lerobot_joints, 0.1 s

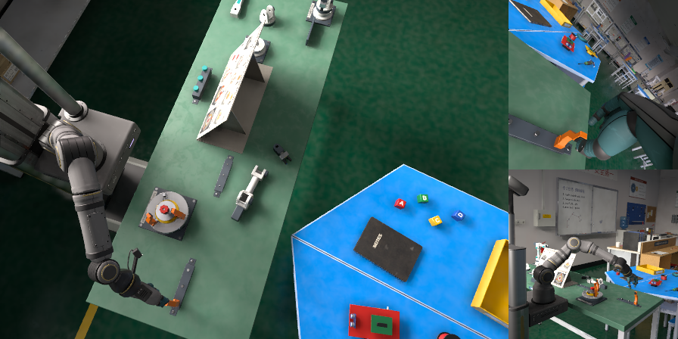R joints 13 43 -45 83 78 41 -72, 525 -353 136, 12 -5 -99, 93 -33 13, 16, tips 12 19 105, 13 59 105, 6 37 63. Torso joints 510. Base. Camera 786 -223 1212, -10 30 -95, 95 30 0
{"j1.pos": 12.5, "j2.pos": 43.1, "j3.pos": -44.8, "j4.pos": 83.4, "j5.pos": 77.9, "j6.pos": 40.5, "j7.pos": -71.9, "grip.pos": 20, "thumb_x.pos": 12.2, "thumb_y.pos": 19.4, "thumb_z.pos": 104.6, "index_x.pos": 13.1, "index_y.pos": 59.1, "index_z.pos": 105.1, "middle_x.pos": 5.5, "middle_y.pos": 36.9, "middle_z.pos": 62.6, "t1.pos": 510.2, "forward.pos": 0.0, "left.pos": 0.0, "turn_left.pos": 0.0}

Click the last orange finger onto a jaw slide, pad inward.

{"j1.pos": 22.1, "j2.pos": 49.4, "j3.pos": -39.9, "j4.pos": 72.2, "j5.pos": 79.4, "j6.pos": 50.9, "j7.pos": -80.6, "grip.pos": 19, "thumb_x.pos": 12.4, "thumb_y.pos": 19.8, "thumb_z.pos": 104.6, "index_x.pos": 13.1, "index_y.pos": 59.0, "index_z.pos": 105.0, "middle_x.pos": 5.5, "middle_y.pos": 36.9, "middle_z.pos": 62.7, "t1.pos": 510.2, "forward.pos": 0.0, "left.pos": -0.2, "turn_left.pos": 0.0}
